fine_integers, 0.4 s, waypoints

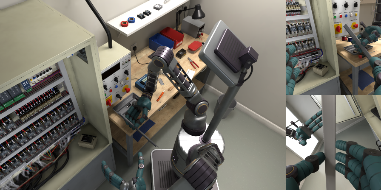R 504 -100 339, 43 89 -16, 68 -44 -58, 26, tips 0 -37 231, 37 17 234, 0 17 234, -37 17 234. L 572 203 400, 35 -93 -8, -93 -34 -12, 202, tips 0 120 232, 37 -117 234, 0 -117 234, -37 -117 234. Camera 514 712 1666, -5 -63 -77, -100 4 3
50409,-9971,33876,-17939,-4443,-10023,2563,0,-3727,23099,3685,1655,23411,0,1666,23414,-3685,1669,23413,57200,20290,40019,14886,-11778,15018,20170,0,11957,23179,3685,-11689,23448,0,-11689,23448,-3685,-11689,23448

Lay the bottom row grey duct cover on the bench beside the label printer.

39560,-22742,34208,-21180,-5736,-7453,1133,0,-350,21808,3685,-234,22600,0,-219,22607,-3685,-315,22524,57169,20273,40011,14928,-11777,15024,20170,0,11957,23179,3685,-11691,23447,0,-11691,23447,-3685,-11691,23447
